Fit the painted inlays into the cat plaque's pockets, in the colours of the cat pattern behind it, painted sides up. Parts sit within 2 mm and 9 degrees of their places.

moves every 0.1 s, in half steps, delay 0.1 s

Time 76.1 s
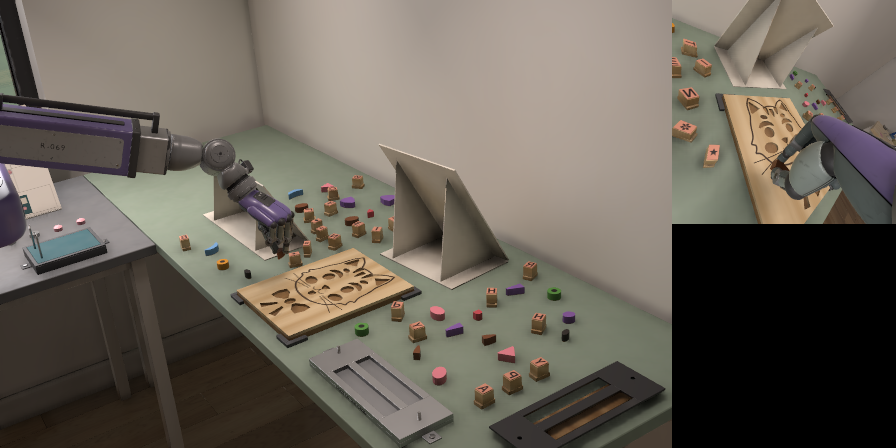C525 R457698655499600499587500451000t515537622i517560622m507533572r492529566l483531558e409641660

R507500488498526500500t501509497i501492498m500500502r500500501l501500503
R502500493t501512496i502488497m500500499r500500497l501500500
Rt501512495m500499496l501500498
Rt502513495i502487496r500500496l501500498
Rt501512496i501491498m500500497r500500496l501500498
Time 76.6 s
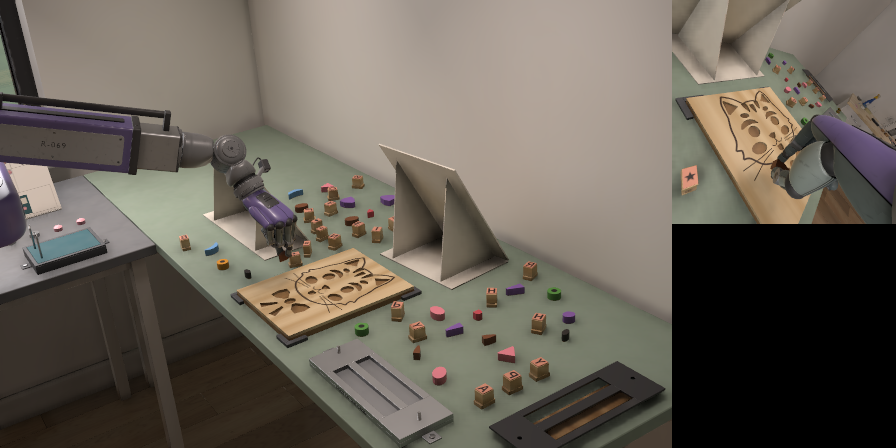C525 R458698652499600499578500438000t515537622i516559622m507533573r492529567l483531559e411641661

Rt501509497i501493498 B504499500
Rt501512496i501490497 B514496500
B527491500
Rt501511496i501490498m500500499 B539488500
Rt502512496i502488497 B548486499
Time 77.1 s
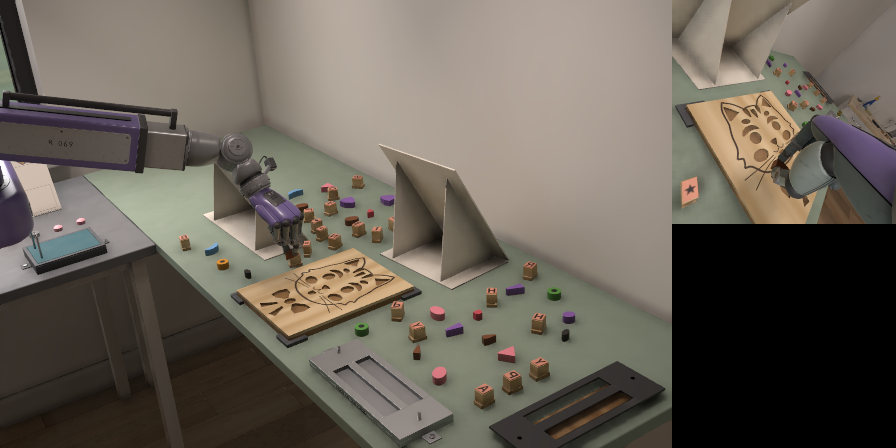C525 R466698654499600499579500438000t515538622i516560622m507533571r492529565l483531557e422641663

Rt502512495i502487496 B551484499
Ri502489497 B548485500
Rt501510496i501492498 B540488500
Rt502511496i502489497 B530491500
Rt502512495i502487496 B516495500
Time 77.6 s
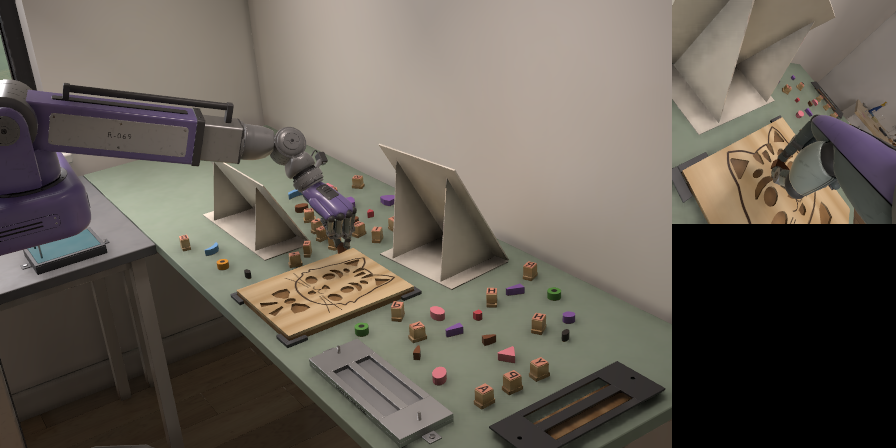C525 R492699658499600499578500438000t515538622i516561622m507533570r492529564l483531557e446641667

hold
hold
hold
Ri502488497
hold
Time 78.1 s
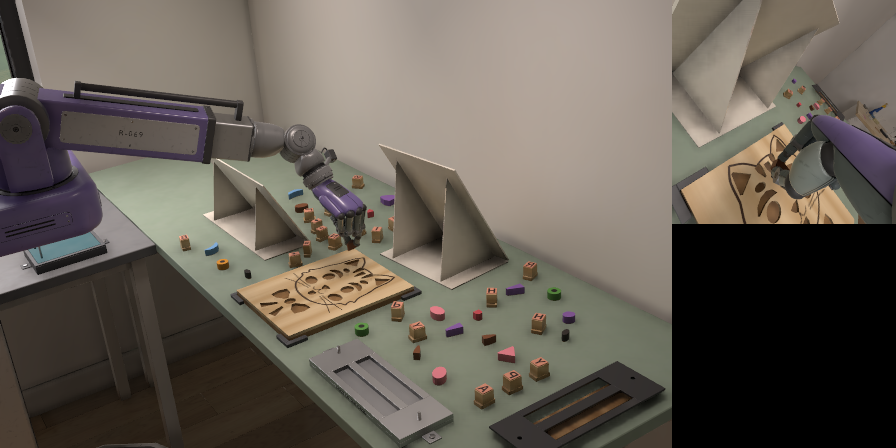C525 R494698658499600499578500438000t515538622i516560622m507533570r492529564l483531557e447641667

hold
Ri501489497
Rt501511496i501492498
Rt501510497i501493498
Rt501509497i501494498m500500501
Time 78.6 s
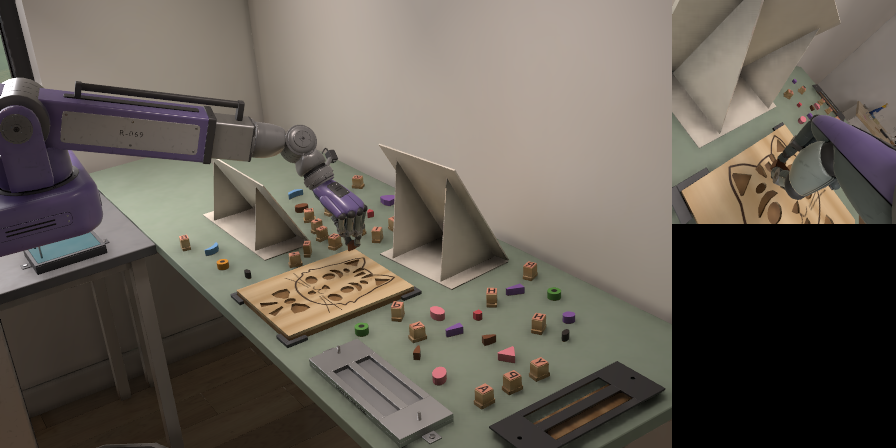C525 R494698658499600499578500438000t515537622i516559622m507533570r492529564l483531557e447641667

R500498498500504500500t501509497i501495499m500500502l500500502
R502500493500514500500t501508497m500500503r499500500l500500503
R507502486500528500500i500495499m500500503r499500501
R511510477500546500500m500500503r499500501l501501503
R512522474499554502500t501510497i501492498m500500501
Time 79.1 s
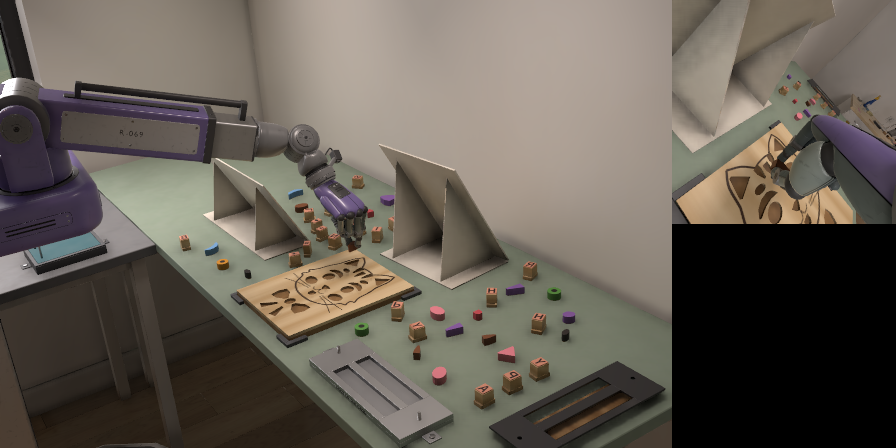C525 R495699656499600499569500427000t515537622i516560622m507533573r492529566l483530559e452642668

R511540479499546502500t501512496i501490498m500500499r500500498l501500500
R507550486498532500500i502489497m500500497r500500497l501500499
R502544493i501491498m500500497r500500496
R500530498500504500500t501510496l501500499
R500514498i501492498m500500498
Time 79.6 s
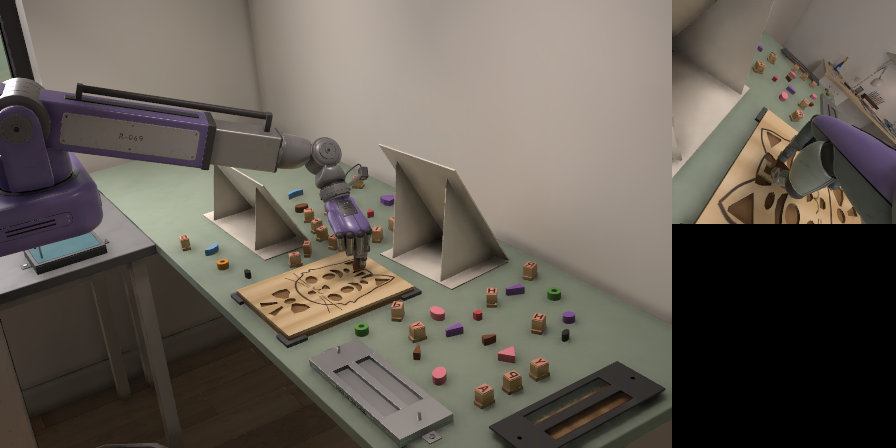C525 R497709652498600499544500410000t515538622i516560622m507533571r492529565l483531558e459651670

Ri501493498m500500499
Rt501509497
R498498500i501491498m500500501r500500499l501500501
Rt502512496i502487497
Rm500499500
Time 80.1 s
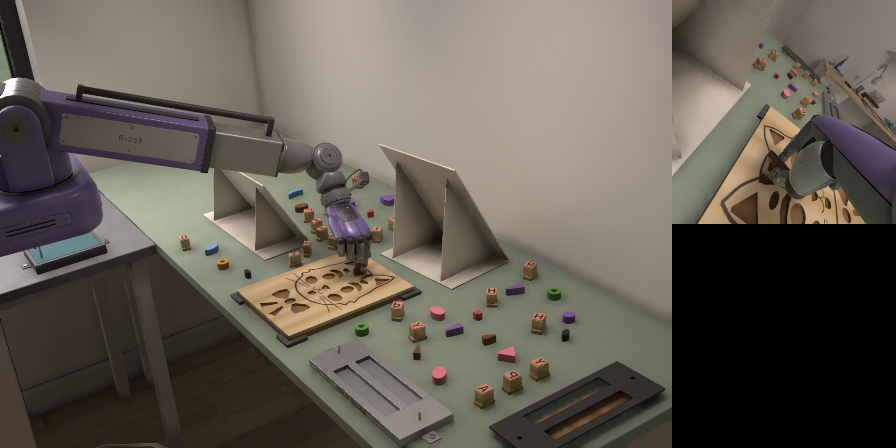C525 R497710653498600499544500410000t515538622i516560622m507533571r492529564l483531557e459652670

R500498502500498500500i502490497m500500499
R501496504500494500500t501511496i501493498
R501496504500492500500t501509497i500496499m500500501
Rt501507497i500497499m500500503r499501500l501500502
Rt501506498i500498500m500500505r499501502l501500504
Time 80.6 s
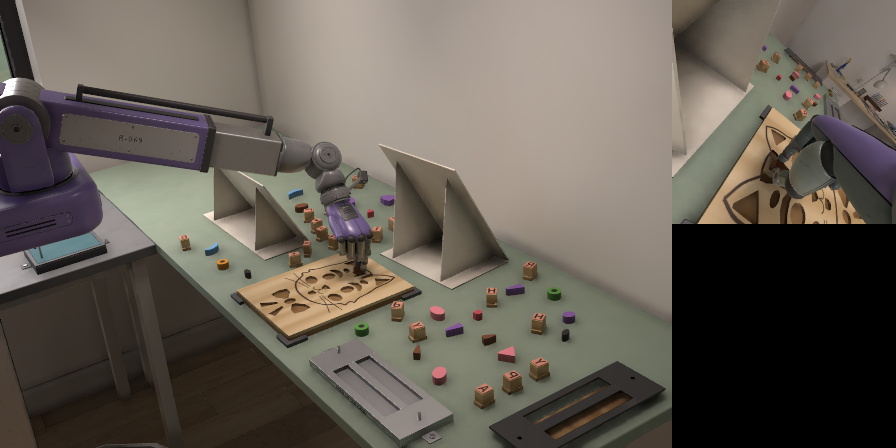C525 R497710653498600499548500412000t515537623i516560622m507533571r492529564l483531557e459651670

Ri501496499m500501505r499501503l500501505
Rt501510497i501491498
Rt502513495i502487496m500500499r500500498l501500500
R500502498500498500500m500499496r500500496l501500498
R500506498l501500497
